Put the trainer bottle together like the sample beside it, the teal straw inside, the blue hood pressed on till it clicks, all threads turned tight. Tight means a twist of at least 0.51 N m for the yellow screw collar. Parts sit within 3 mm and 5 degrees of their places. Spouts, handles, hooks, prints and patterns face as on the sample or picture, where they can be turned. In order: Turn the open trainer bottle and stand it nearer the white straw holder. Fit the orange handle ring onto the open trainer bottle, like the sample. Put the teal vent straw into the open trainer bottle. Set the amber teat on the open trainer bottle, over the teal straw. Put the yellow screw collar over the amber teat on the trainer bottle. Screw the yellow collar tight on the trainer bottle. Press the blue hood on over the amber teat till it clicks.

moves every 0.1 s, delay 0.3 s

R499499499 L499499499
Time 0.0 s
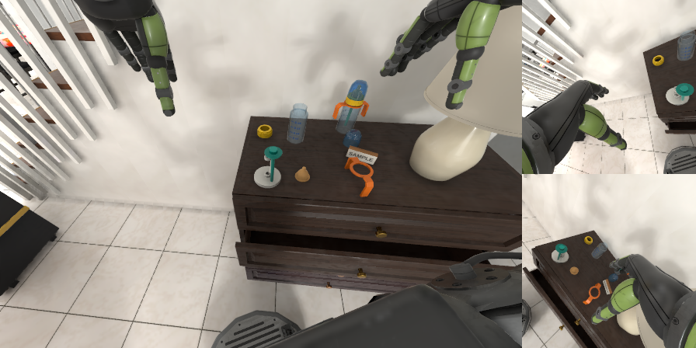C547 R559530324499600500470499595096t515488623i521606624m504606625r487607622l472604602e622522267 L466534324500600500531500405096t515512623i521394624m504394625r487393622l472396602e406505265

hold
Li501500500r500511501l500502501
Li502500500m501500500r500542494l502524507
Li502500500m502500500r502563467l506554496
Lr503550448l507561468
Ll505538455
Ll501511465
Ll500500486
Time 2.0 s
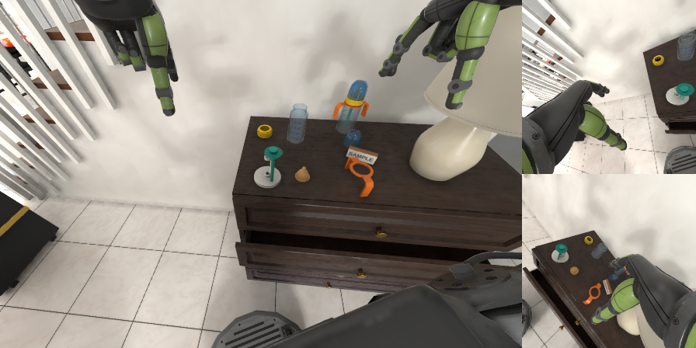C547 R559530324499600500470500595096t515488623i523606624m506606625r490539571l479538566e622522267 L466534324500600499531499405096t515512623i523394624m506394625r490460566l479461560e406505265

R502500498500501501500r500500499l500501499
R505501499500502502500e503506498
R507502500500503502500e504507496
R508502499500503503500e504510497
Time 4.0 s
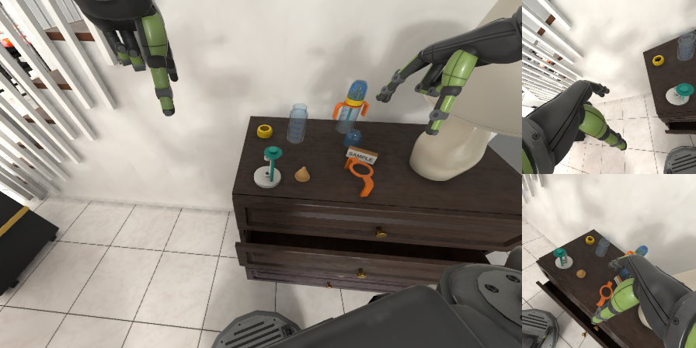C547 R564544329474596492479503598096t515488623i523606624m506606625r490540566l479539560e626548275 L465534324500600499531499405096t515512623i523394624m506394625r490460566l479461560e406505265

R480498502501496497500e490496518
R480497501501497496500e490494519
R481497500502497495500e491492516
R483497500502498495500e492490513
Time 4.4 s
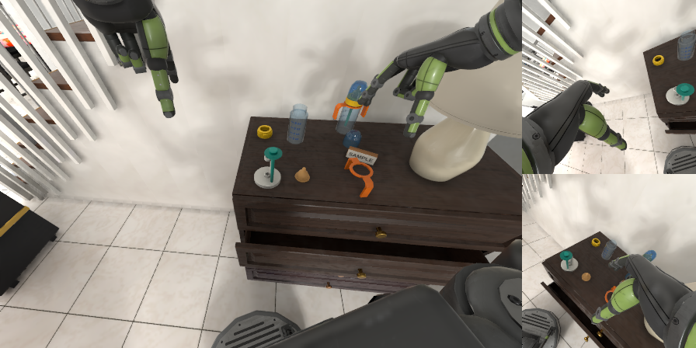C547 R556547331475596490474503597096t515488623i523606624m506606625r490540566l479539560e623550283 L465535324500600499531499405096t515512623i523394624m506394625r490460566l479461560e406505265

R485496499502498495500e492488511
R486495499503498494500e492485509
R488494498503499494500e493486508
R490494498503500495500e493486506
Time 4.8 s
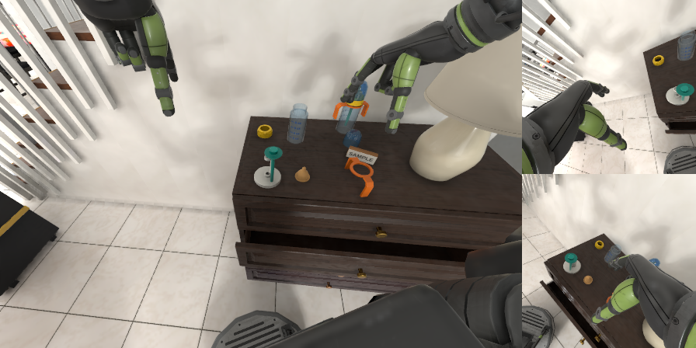C547 R548546331483598491470503595096t515488623i523606624m506606625r490540566l479539560e619546291 L466534324500600499531499405096t515512623i523394624m506394625r490460566l479461560e406505265

R492495498503500495500e495488504
R494496498503500495500e495489503
R495496499502500496500e496490502
R496496499502501497500e497493502
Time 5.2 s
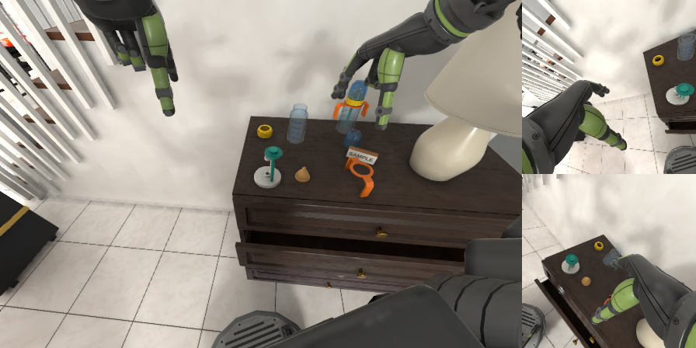C547 R544544332491600495469502595096t515488623i523606624m506606625r490540566l479539560e615540295 L466534324500600499531499405096t515512623i523394624m506394625r490460566l479461560e407505265

R497496498502501498500e498495501
Re499497500
R498498498500500499500
hold
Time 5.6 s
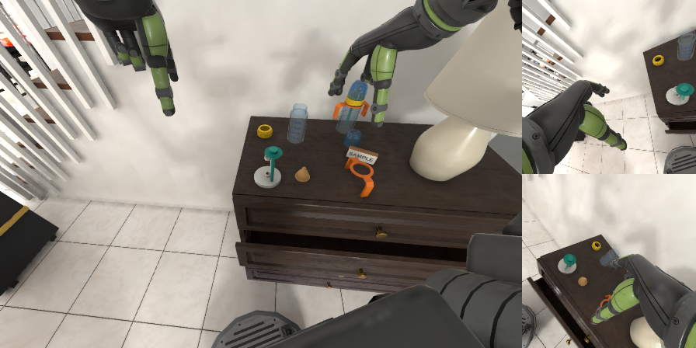C547 R542542332498600499470501595096t515488623i523606624m506606625r490540566l479539560e613535296 L466534324500600499531499405096t515512623i523394624m506394625r490460566l479461560e407505265

R499499499
hold
hold
hold
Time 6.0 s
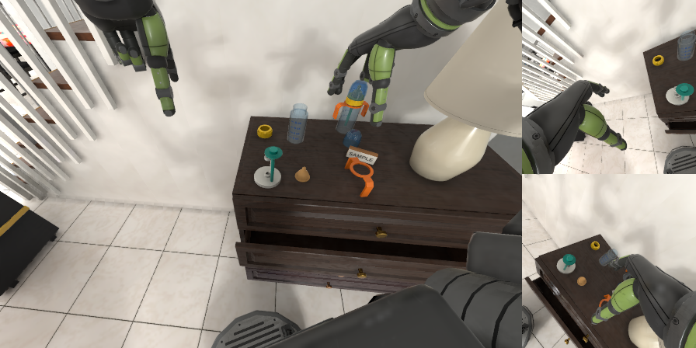C547 R542542332499600499470500595096t515488623i523606624m506606625r490540566l479539560e613534296 L466534324500600499531499405096t515512623i523394624m506394625r490460566l479461560e407505265

hold
R499498497
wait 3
B501500498
B504501490
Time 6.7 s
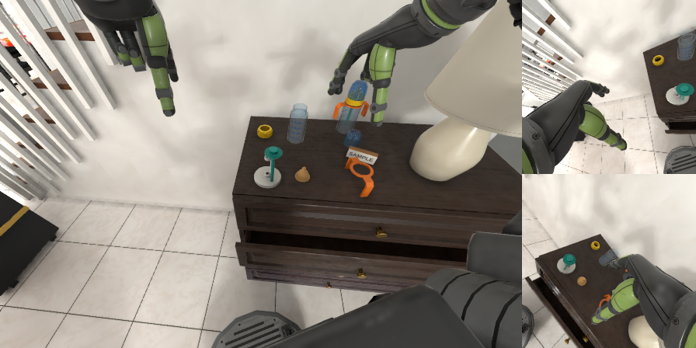C547 R542542331499600499470500595096t515488623i523606624m506606625r490540566l479539560e613534296 L466534324500600499531499405096t515512623i523394624m506394625r490460566l479461560e407505265

B508502477
B513503463
B518504452
B522505443
B525505435
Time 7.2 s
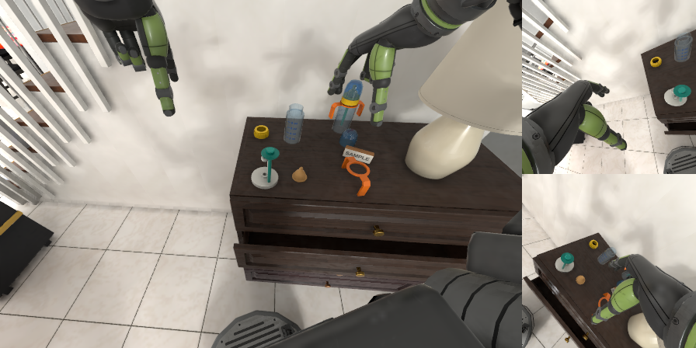C547 R541542332499600499470500595096t515488623i523606624m506606625r490540566l479539560e612534297 L466534324500600500531500405096t515512623i523394624m506394625r490460566l479461560e406505265

B527505430
B528505427
B527505428
B526504430
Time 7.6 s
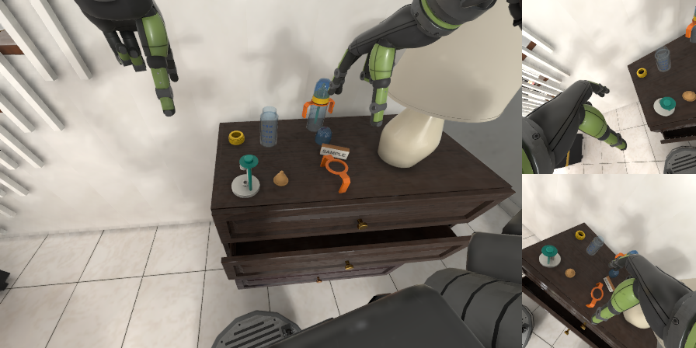C547 R542542331499600499470500595096t515488623i523606624m506606625r490540566l479539560e613534297 L466534324500600500531500405096t515512623i523394624m506394625r490460566l479461560e407505265

B524504436
B521504444
B517504454
B513503465
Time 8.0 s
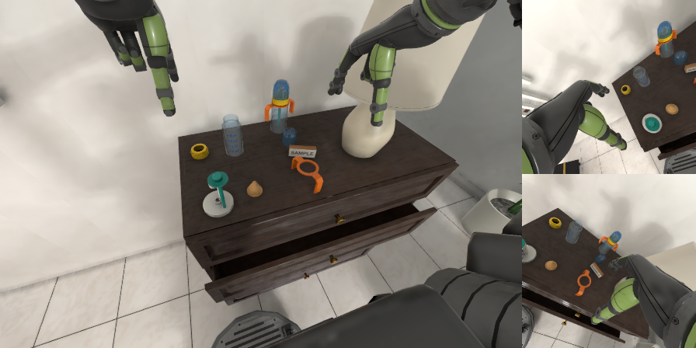C547 R542542331499600499470501595096t515488623i523606624m506606625r490540566l479539560e613534296 L466534324500600499531499405096t515512623i523394624m506394625r490460566l479461560e407505265

B508502478
hold
hold
hold
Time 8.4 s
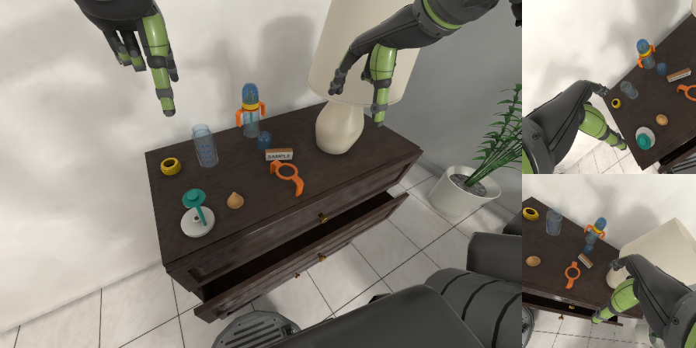C547 R542542331499600499470501595096t515488623i523606624m506606625r490540566l479539560e613534296 L466534324500600499531499405096t515512623i523394624m506394625r490460566l479461560e407505264

hold
hold
hold
hold
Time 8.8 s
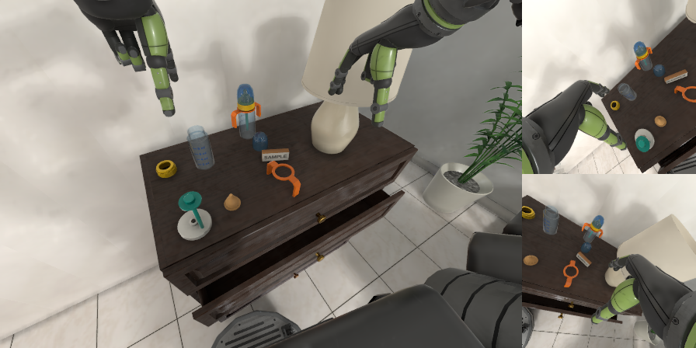C547 R542542331499600499470500595096t515488623i523606624m506606625r490540566l479539560e613534296 L466534324500600500531500405096t515512623i523394624m506394625r490460566l479461560e406505265

hold
hold
L498502502500499500500t500489501i500515501m500512500
L497506508500498500500
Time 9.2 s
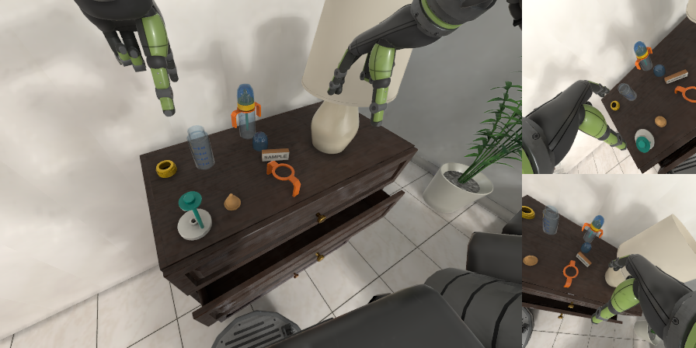C547 R542542331499600499470501595096t515488623i523606624m506606625r490540566l479539560e613534296 L466534324500600499531499405096t515512623i523394624m506394625r490460566l479461560e407505265

L494515519500497500500t500486501i501512500m500512500
L491524529500496500500t500495501i501500500m500502500
L489530536500495500500t501480500i500508500m500510499r500500498l500500498
L488532539501495500500t500496500i500503500m500502500r500500499l500500499
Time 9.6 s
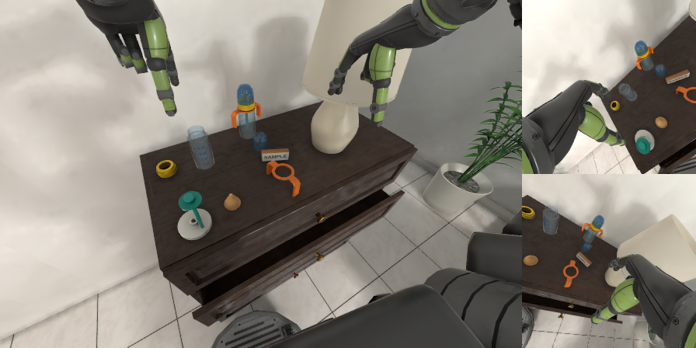C547 R542542331499600499470500595096t515488623i523606624m506606625r490540566l479539560e613534297 L465536326500600499532499405083t515504624i523407626m506403625r490460566l479461560e407506266

L488533539501496500500t501482499i499510500m500509499r500500498l500500498e507518517
L489534539501496500500t499506499i500498500m501500500r500500501l500500501e509518517
L489534538501495500500i500497500e510520518
L489534537501495500500m500497501e512521519
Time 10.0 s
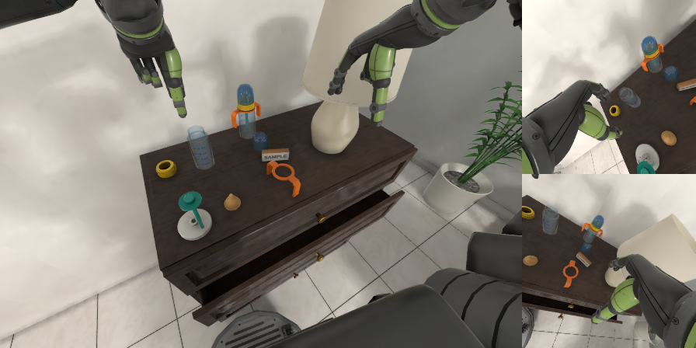C547 R542542331499600499470501595096t515488623i523606624m506606625r490540566l479539560e613534296 L461548342500600499538499408060t516488625i524414626m506412625r490460565l479461559e408513273

L490534533501495500500e512521516
L492531525501496500500t500502500
L495521513
L498510503501499500500
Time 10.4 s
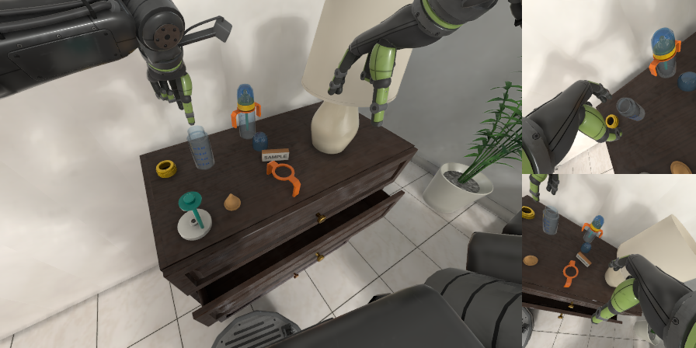C547 R542542331499600499470500595096t515488623i523606624m506606625r490540566l479539560e613534296 L456564359500600499545499411065t515493624i524413626m507412625r490460566l479461560e413522281

L499503499
L500500498
R499499499
hold
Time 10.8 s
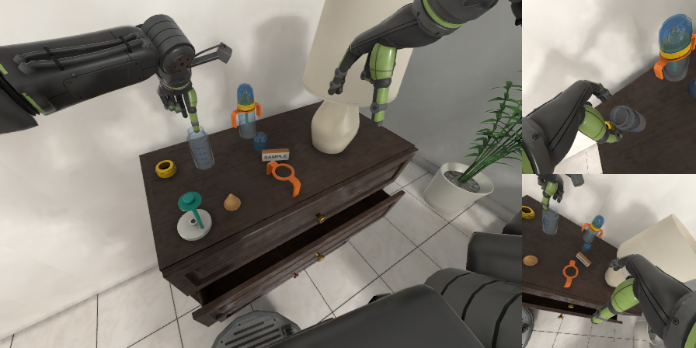C547 R542542331499600499470501595096t515488623i523606624m506606625r490540566l479539560e613534296 L454574366500600500548500412068t515495624i524412626m506411626r490460566l479461560e416527284

hold
hold
hold
hold
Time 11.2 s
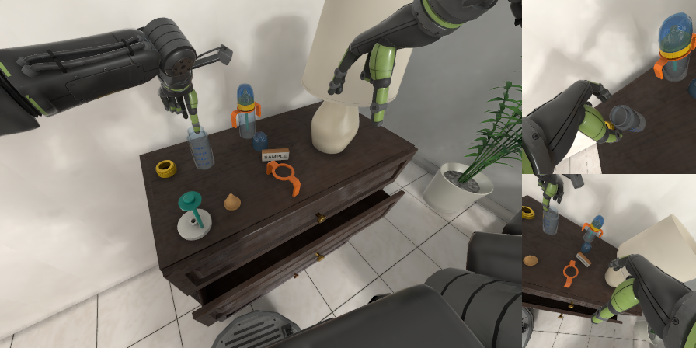C547 R541542331499600499470500595096t515488623i523606624m506606625r490540566l479539560e613534296 L454575366500600500548500412068t515495624i524412626m506411626r490460566l479461560e416528285

hold
L498498497
hold
L499498498
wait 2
L500504499
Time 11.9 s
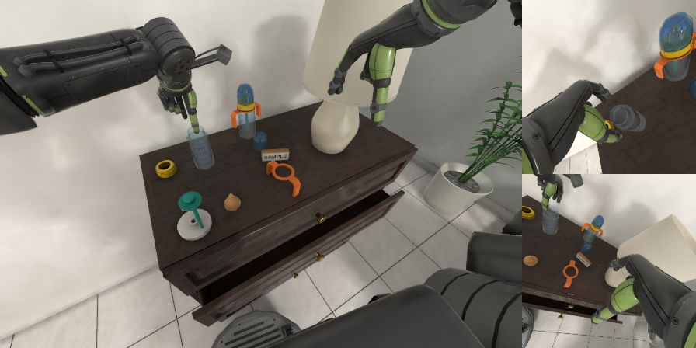C547 R541542331499600499470501595096t515488623i523606624m506606625r490540566l479539560e613534296 L454574366500600500548500412068t515495624i524412626m506411626r490460566l479461560e415527284

L500509499
L500513499
L500514499
L500513499
L500509498t500494500i500504500m500505500
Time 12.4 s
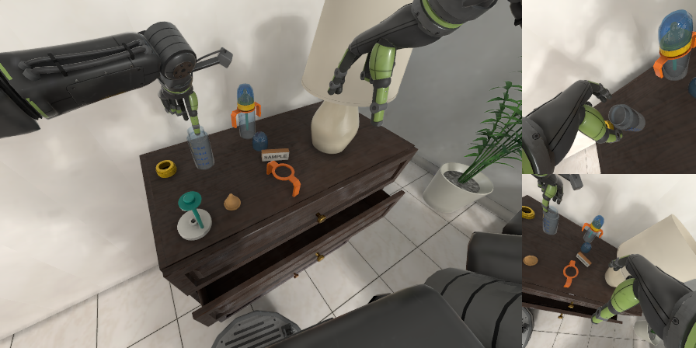C547 R541542331499600499470500595096t515488623i523606624m506606625r490540566l479539560e613534296 L454576366500600500548500412068t515495624i524412626m506411626r490460566l479461560e415529285

L500505498
L499503499t500494500i500504500m500505500
Lt500495500i500504500m500505500
Lt500496500i500504500m500505500
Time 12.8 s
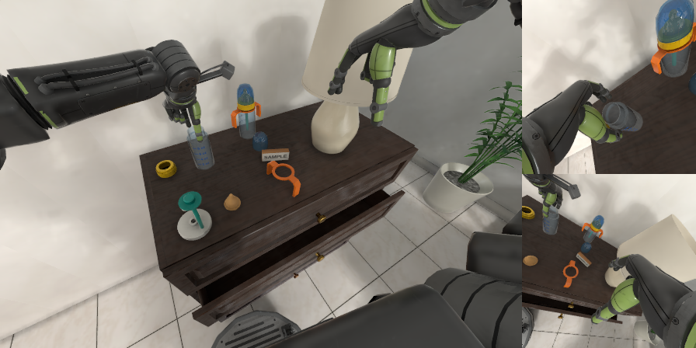C547 R541542331499600499470501595096t515488623i523606624m506606625r490540566l479539560e613534296 L455582366500600500548500412066t515494624i524413626m506412626r490460566l479461560e415531285

Lt500496500i500505500m500506500
Lt500496500i500505500m500506500
Lt500496500i500505500m500506500
Lt500496500i500505500m500506500
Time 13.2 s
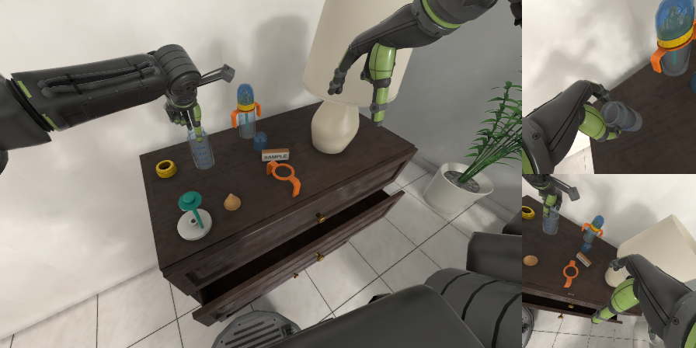C547 R541542331499600499470500595096t515488623i523606624m506606625r490540566l479539560e613534296 L455583366500600500548500412053t515487624i524419626m506419626r490460566l479461560e415532286

Lt500496500i500505500m500503500
Lt500501500i500506500m500500499
Lt500496500i500502500m500503499
Lt501490499i500503499m500506498r500500498l500499498
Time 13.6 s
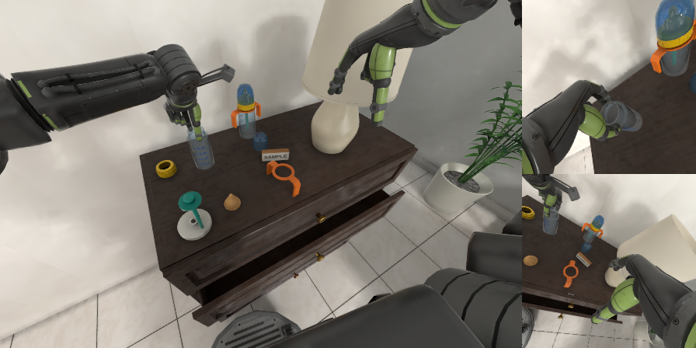C547 R541542331499600499470501595096t515488623i523606624m506606625r490540566l479539560e613534296 L455583366500600500548500412043t515483624i524425626m506426626r490460566l479461560e414532286

Lt501483497i499505498m500508498r500500497l501500497
L499496498l501500497
L499492498t501484497i499508499m500508498r500500497l501499497
L499485497501505500500m500509498r500500497l501500498e497492496
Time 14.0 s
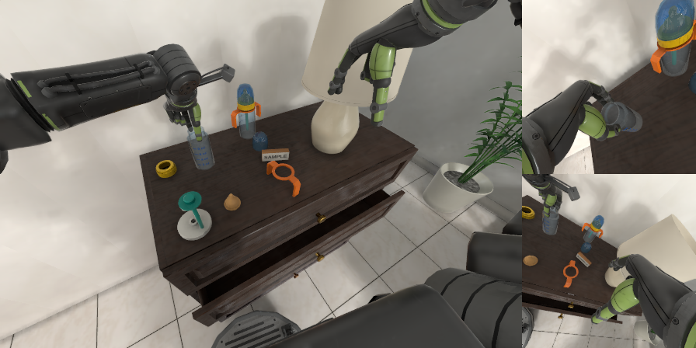C547 R541542331499600499470501595096t515488623i523606624m506606625r490540566l479539560e613534296 L455583366500600500548500412042t515484625i524426626m506427625r490460566l479461559e415532286

L499481496501510500500r500500497l500500498e492491493
L498483493500514500500r500500497l500500498e488494492
L498488490500517500500
L497492489500519499500r500499497l500499498
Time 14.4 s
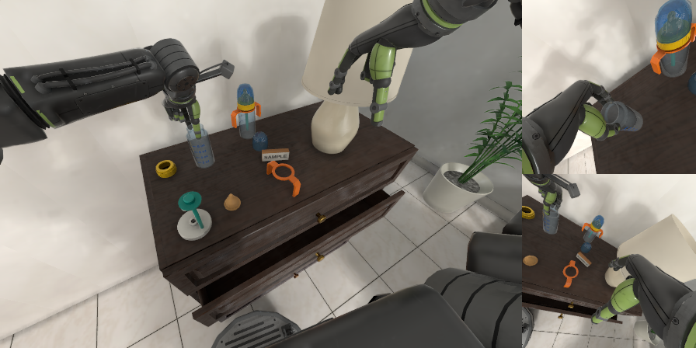C547 R541542331499600499470501595096t515488623i523606624m506606625r490540566l479539560e613534296 L455580366500600500545500411040t515482624i524426626m506427625r490460562l479460555e414530285

L497495488500519499500
L497498487500519500500
L498499486500519500500r499499499l500499499
L498500486500519500500
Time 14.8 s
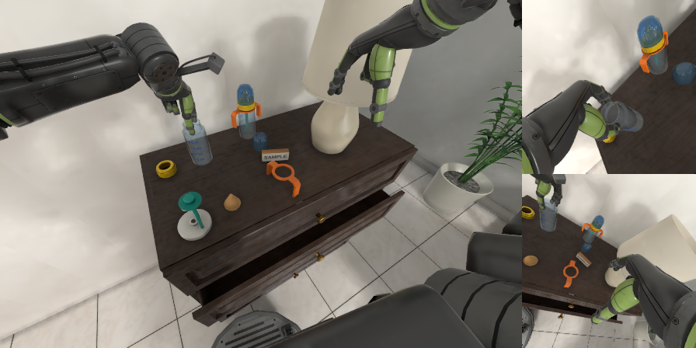C547 R541542331499600499470500595096t515488623i523606624m506606625r490540566l479539560e613534296 L454575363500600500522500402040t515482624i524426626m506427626r491460559l479460553e407529280

L497500486500519500500e485505489
L497501485500518500500r500499499
L497501485500518500500
L497502486500519500500
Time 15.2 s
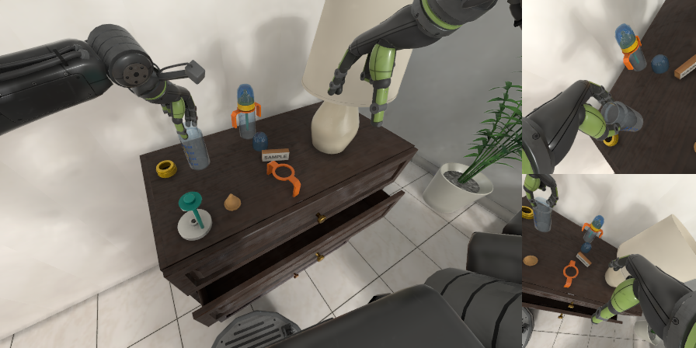C547 R542542331499600499470501595096t515488623i523606624m506606625r490540566l479539560e613534296 L453575357500600500493500400040t515482624i524426626m506427626r490458557l478459552e398532276

L497502487500519500500
L497502487500519499500
L497502487500519500500
L497502488500519500500
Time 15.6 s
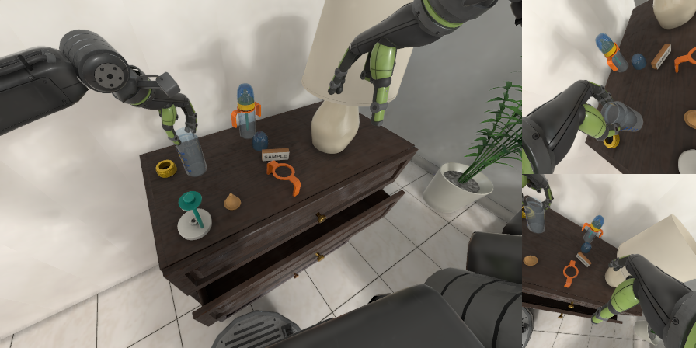C547 R542542331499600499470500595096t515488623i523606624m506606625r490540566l479539560e613534296 L452576352500600500465500406040t515482624i524426626m506427626r490458556l478458551e392535271

L498501490500518500500
L498501492500515500500e498505499
L499500495500511500500
L499500497500507500500
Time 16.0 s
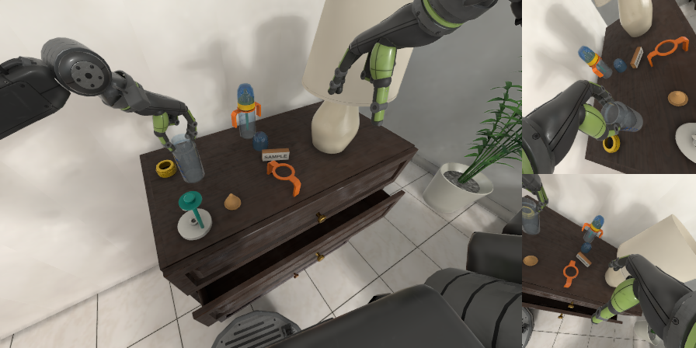C547 R542542331499600499470501595096t515488623i523606624m506606625r490540566l479539560e613534296 L452577347500600501439501420040t515482624i524426626m506427626r490458556l478458551e389540269

hold
L500499499500501500500
hold
hold
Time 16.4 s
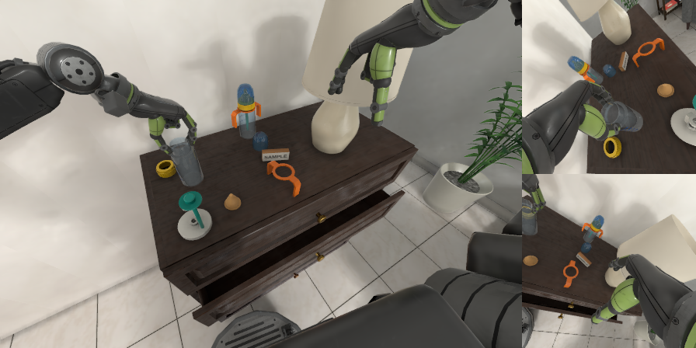C547 R542542331499600499470500595096t515488623i523606624m506606625r490540566l479539560e613534296 L451578345500600500426501432040t515482624i524426626m506427626r490458556l478459551e388542269

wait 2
L499501499
L499504499501500500500
L499507499501500501500
L500508498501500501500
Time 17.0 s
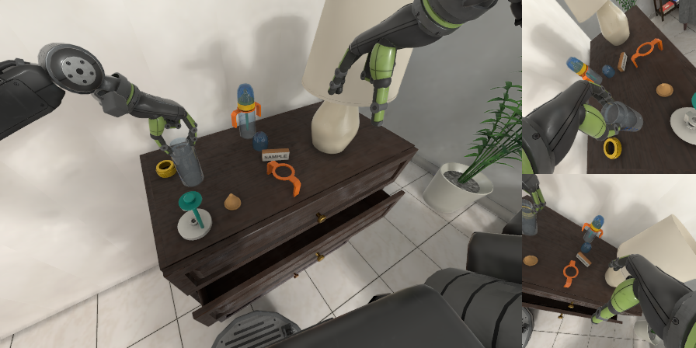C547 R542542331499600499470501595096t515488623i523606624m506606625r490540566l479539560e613534296 L451578345500600500426500433040t515482624i524426626m506427626r490458556l478458551e388543269

L501507498
L500505498
L499502498
L499501499
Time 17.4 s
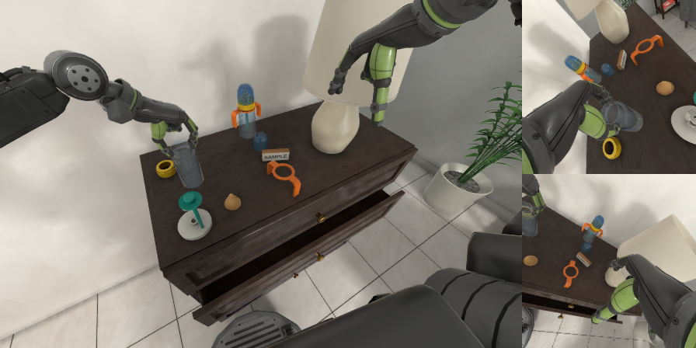C547 R542542331499600499470501595096t515488623i523606624m506606625r490540566l479539560e613534296 L451581345499600501426500433040t515482624i524426626m506427626r490458556l478458551e388544269

hold
hold
hold
Lt500493499i500504499m500505499
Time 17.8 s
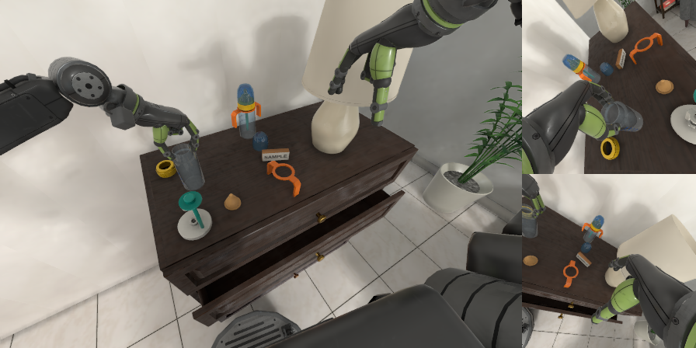C547 R542542331499600499470501595096t515488623i523606624m506606625r490540566l479539560e613534296 L451583345499600502426501433040t515482624i524426626m506427626r490458556l478458551e388545269

Lt499500500i500501500m500501500
Lt500502500i500498500m500498500
Lt500503500i500495500m500496500
L500496497t500509500i500488500m500487500r500501502l500501502
L502494496t500512500i500487500m500485500r500503503l500501504
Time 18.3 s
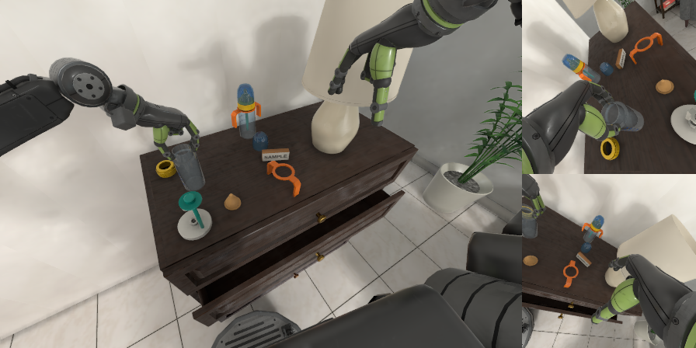C547 R542542331499600499470501595096t515488623i523606624m506606625r490540566l479539560e613534296 L451583345499600502426501433042t515484624i524426626m506427626r490458556l478458551e388545269

L511492491t500508500m500490500r500502506l500501503
L523492485t500503500i500497500r500501504l501501505
L536495483t500505500i500494500m500495500r500500503e509490508
L546499485500501500500r500500502l501501504e516488514
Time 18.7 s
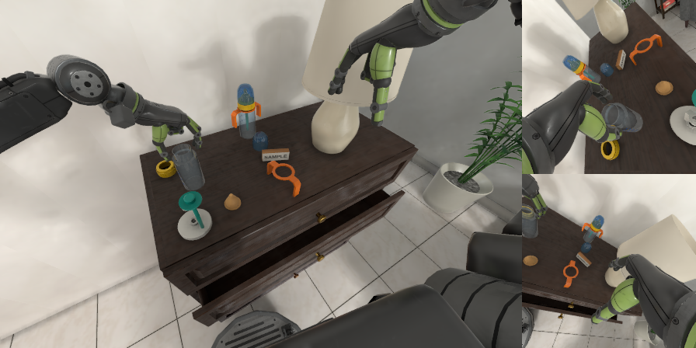C547 R542542331499600499470501595096t515488623i523606624m506606625r490540566l479539560e613534296 L452581344499600502426501433065t515494624i524413626m506413626r490460559l478460554e388544269

L551501488r500500502l500500502
L552504491r500500502l500500501
L553505494r500500502
L553506497499501499500
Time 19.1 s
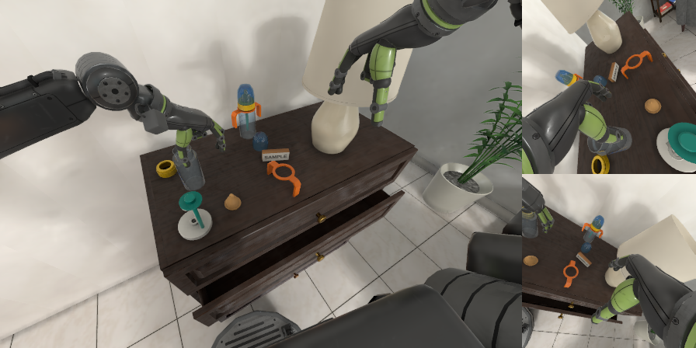C547 R542542331499600499470500595096t515488623i523606624m506606625r490540566l479539560e613534296 L470580338499600502425500434076t515499624i524407626m506408626r490460563l479461559e392540272

L552507501
L551509505e543500523
L549511510500501500500e545500520
L544512514
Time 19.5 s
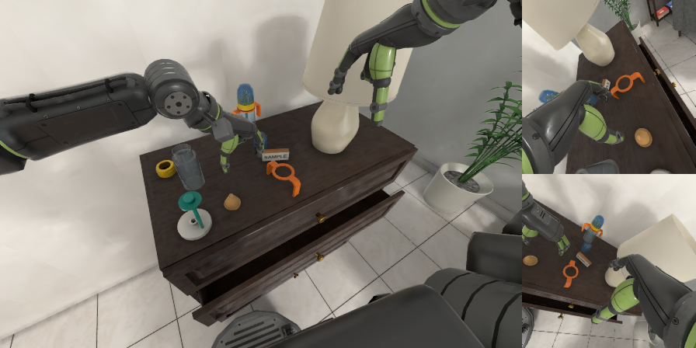C547 R542542331499600499470501595096t515488623i523606624m506606625r490540566l479539560e613534296 L493583336500600500424500435078t515500624i524407626m506407626r490460565l479461559e405538282

L530514516
L515513516
L504510511
L499505504
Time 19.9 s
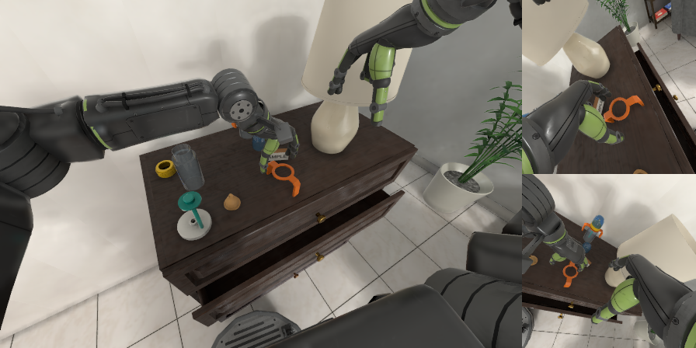C547 R541542331499600499470501595096t515488623i523606624m506606625r490540566l479539560e612534296 L514588341499600500424499435078t515500624i524407626m506407626r490460565l479461559e424539291

L498501499
hold
hold
hold
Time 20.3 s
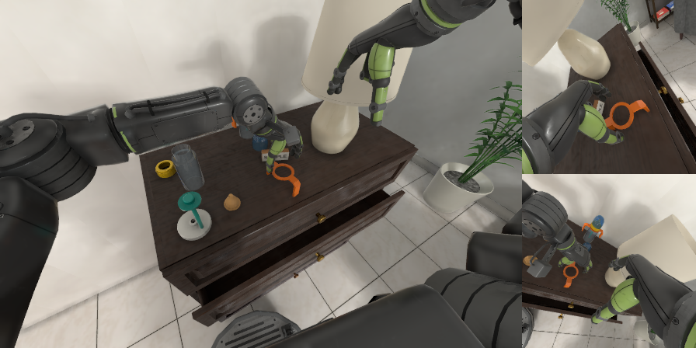C547 R541542331499600499470501595096t515488623i523606624m506606625r490540566l479539560e612534296 L516593345499600500424500435078t515500624i524407626m506407626r490460565l479461559e430543293

hold
hold
L500504498500501499500
L501509497
L501512497500501500500
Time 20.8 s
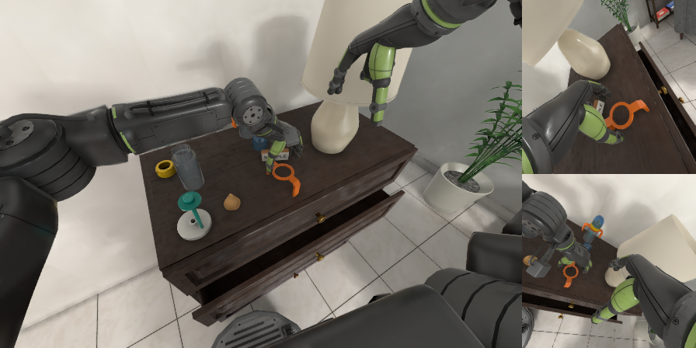C547 R541542331499600499470500595096t515488623i523606624m506606625r490540566l479539560e612534296 L516593345500600500424500435078t515500624i524407626m506407626r490460565l479461559e430543293

L501513498
L501512498
L500509498t500495500i500503500m500504500
L499505498
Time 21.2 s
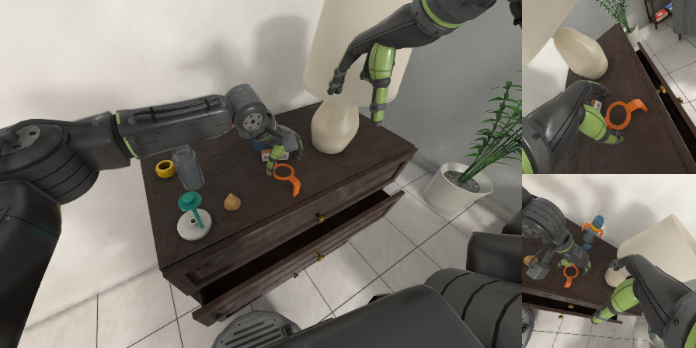C547 R541542331499600499470501595096t515488623i523606624m506606625r490540566l479539560e612534296 L517596345500600500423500436078t515500624i524407626m506407626r490460565l479461559e430545294

L499502499i500503500m500504500
L499500499t500496500i500503500m500505500
Lt500496500i500504500
Lt500496500m500505499
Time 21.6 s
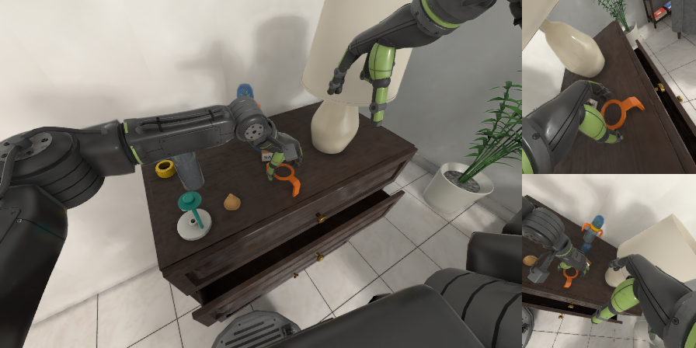C547 R541542331499600499470501595096t515488623i523606624m506606625r490540566l479539560e612534296 L517601344500600500423500437072t515496624i524409626m506410626r490460565l479461559e430548294

Lt500496500i500504500m500505499
Lt500496500i500504500m500505500
Lt500501500i500504500m501500500
Li500504500m500499500
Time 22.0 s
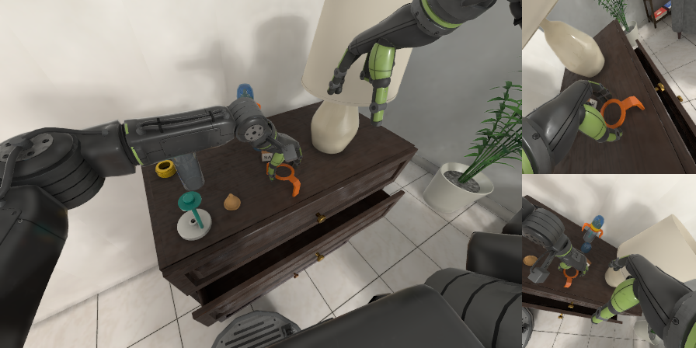C547 R541542331499600499470500595096t515488623i523606624m506606625r490540566l479539560e612534296 L517601344500600500423500437063t515492624i524413626m506415626r490460565l479461559e430548294

Li500504500
Lt500497500i499500500m500502500
Lt501489499i499502499m500505499r500499499l500500499
Lt501482499i499506500m500508499r500500497l501500497
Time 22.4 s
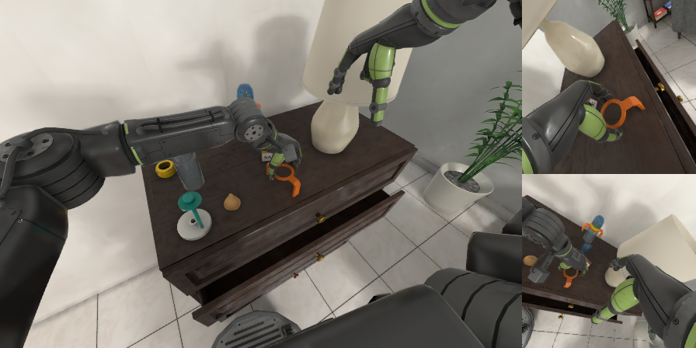C547 R541542331499600499470501595096t515488623i523606624m506606625r490540566l479539560e612534296 L517601344500600500423500436061t515493624i524417626m507416625r490460565l479461559e430548294

L499497499t501482498i500509499m500509498
L499493499t500482498i500511499m500511498r500500497
L496484498500501500500r500500497l500500498e499490499
L490476498500503500500l500500498e493487497
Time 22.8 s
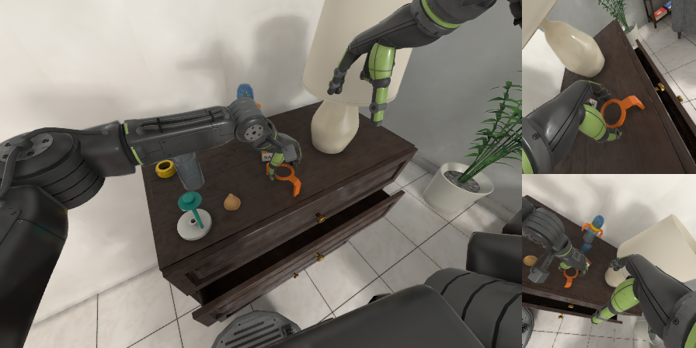C547 R541542331499600499470501595096t515488623i523606624m506606625r490540566l479539560e612534296 L517601344500600500423500436058t515490624i523417625m506417625r490460564l479461558e430548294

L478472498500504500500m499509498r500500497l500499498
L465471498500505500500
L457472499500506499500t502481498r500499497l500499498
L453476499500506499500
